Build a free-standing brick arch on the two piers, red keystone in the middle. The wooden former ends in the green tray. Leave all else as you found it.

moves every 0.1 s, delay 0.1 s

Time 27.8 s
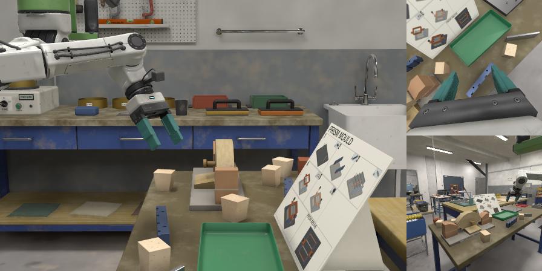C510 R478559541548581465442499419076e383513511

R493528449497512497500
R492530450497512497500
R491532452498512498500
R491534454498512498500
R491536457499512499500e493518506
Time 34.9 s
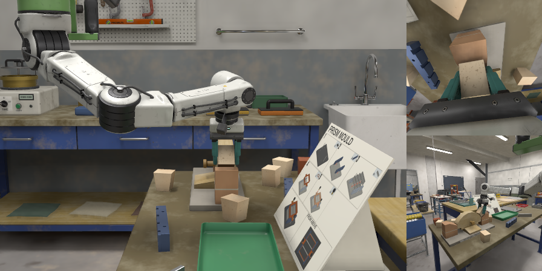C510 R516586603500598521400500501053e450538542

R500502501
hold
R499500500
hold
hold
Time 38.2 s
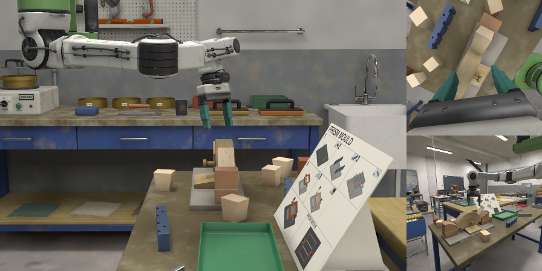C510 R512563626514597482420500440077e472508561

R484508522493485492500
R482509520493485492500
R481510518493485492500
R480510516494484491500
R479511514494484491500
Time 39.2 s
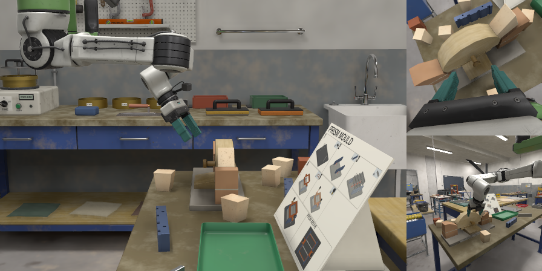C510 R492574644556580480465501406077e479505578

R470518502498490494500e508487531
R464523498499494496500e506498533
R459528494e505510535
R460531490e503517534
R466530488
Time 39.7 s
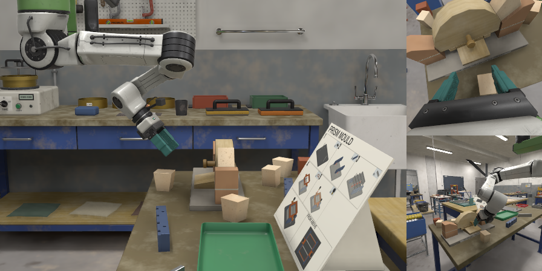C510 R473587643566574487480501402077e482505593

R479525489
R490519494
R497511497
hold
hold
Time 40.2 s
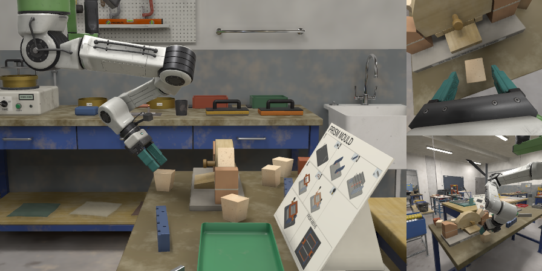C510 R465597640566574487480501402077e482515599

hold
R504507499
R509515498499501501500
R512522497
R512523497499500500460
R510519497500500500460
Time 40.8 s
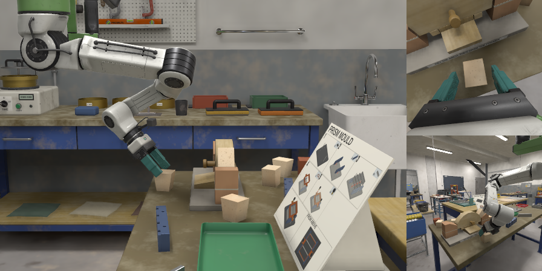C510 R468601639565574486479500402077e481517597

R507514498500500500460
R504507499
R501502500500500500460
R500499500500500500460
R500500500500500500460
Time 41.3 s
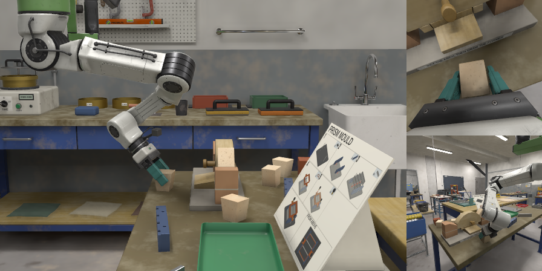C510 R471609638565574485479499402054e481519596

R500500500500500500490
R500500500500500500490
R500500500500500500490
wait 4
R500491500e502490501
R501482501500499501500
R503475504501494503500
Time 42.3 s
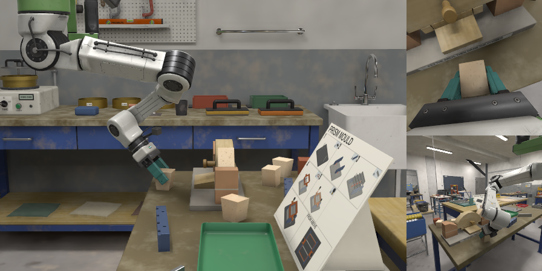C510 R472607638565574485479499402053e481518596

R505472507501489506500
R507473510501485507500
R508476512501483508500
R510479513500483509500e495456484
R511479513500483509500e493455485
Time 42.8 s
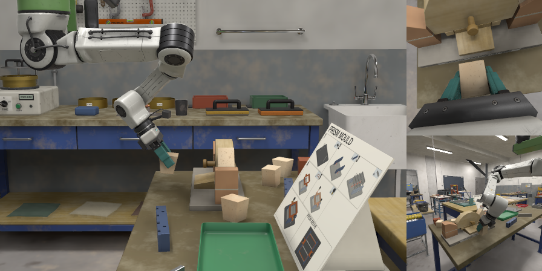C510 R475594643557582501502499400053e481500589

R512481514499482509500e492457486
R513482514499482509500
R514484514498483509500e491476485
R514484514497483509500e492484485
R514484515497483509500e494494485
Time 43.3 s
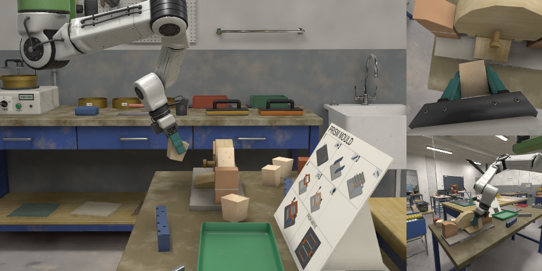C510 R481586650540591513533499406053e477481582

R515485515497482508500e495495490
R515486515496482508500e498496497
R516487515496482508500e500498503
R516487515495482507500
R516489514495482507500
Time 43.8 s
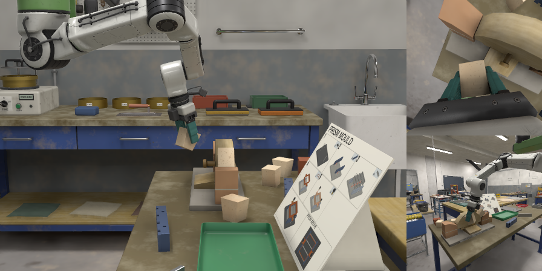C510 R490579658521596516561500421053e475478578

R515489515494482506500
R516490514493482506500
R517490514493482506500
R518492514493483505500
R518493515493483504500
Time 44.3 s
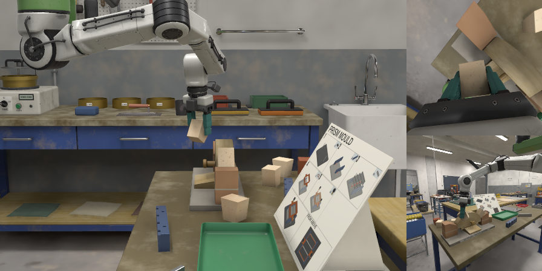C510 R497575664507599510581500441053e478482585

R518494515492482504500
R519495514491482503500
R519497514491482503500
R520500513491483502500
R520502512492483502500
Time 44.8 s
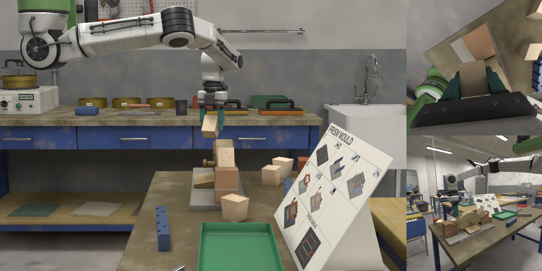C510 R507573672498600495595500470053e481488601

R518506511492483501500
R515510509492485500500
R511512505494489500500
R507513501496493500500
R504508499
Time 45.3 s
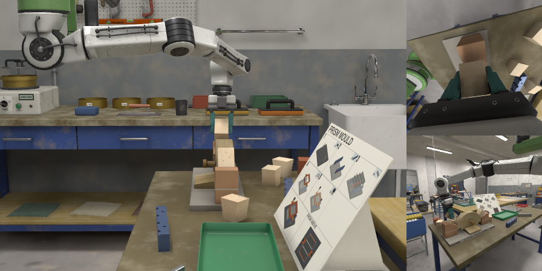C510 R517578677499598480600501497053e481494618

hold
hold
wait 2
R499503497
R499509494499499499500
R499512493
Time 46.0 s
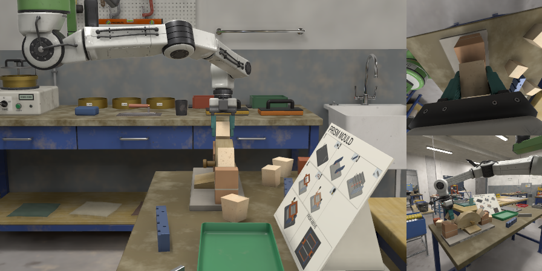C510 R517580677500598480600500499053e481496619

R500511494
R500508495
R499506497
R499504498
R500503498
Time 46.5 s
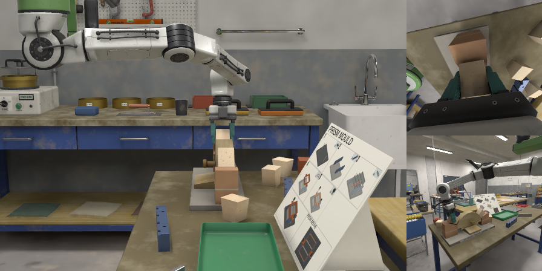C510 R517586674500598479600499500053e481499617

hold
R500499500
hold
hold
R500499500500500500524
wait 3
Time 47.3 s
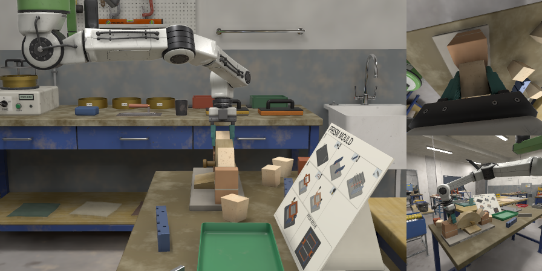C510 R517587673500598479600499500053e481500617

hold
hold
hold
hold
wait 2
R499492501500500500487
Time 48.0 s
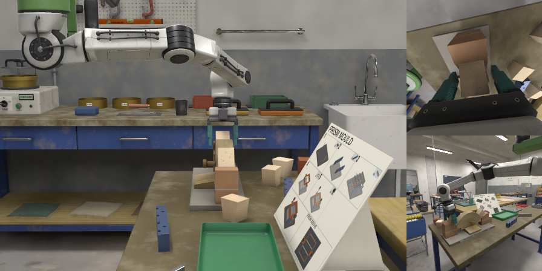C510 R517587673500598479600499500077e481500617

R499482502
R500468502
R499459498
R498456486
R498461471
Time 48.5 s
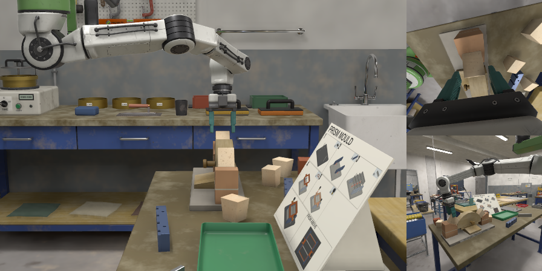C510 R517576674501598479600499500064e481493616

R498470457
R499479450
R500488446
R502493445
R503498444
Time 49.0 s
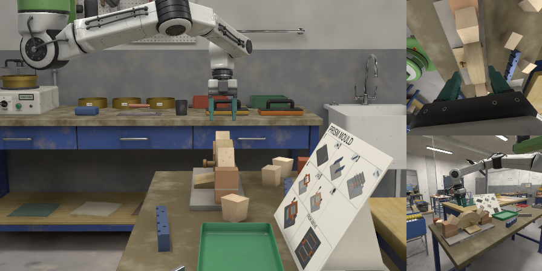C510 R516562652501598479600499500064e479480594

R504501444e488491458
R505505445501495500500
R506508446503489500500
R507511446504485501500
R508513447504483501500
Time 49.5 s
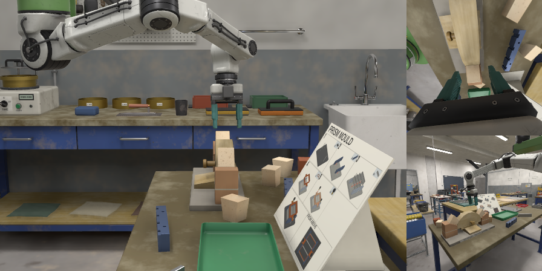C510 R519564620503598482599499510064e472477571

R509516448504482501500
R509519449505482502500
R509522451505482502500
R508524452504482502500
R508527453504482502500
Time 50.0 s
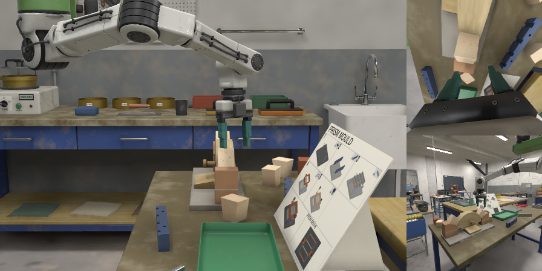C510 R523573593504600491591500541064e463485550

R508529454504482502500
R507531456504482502500
R506533458503482503500
R506534461502486502500
R505533466502491501500
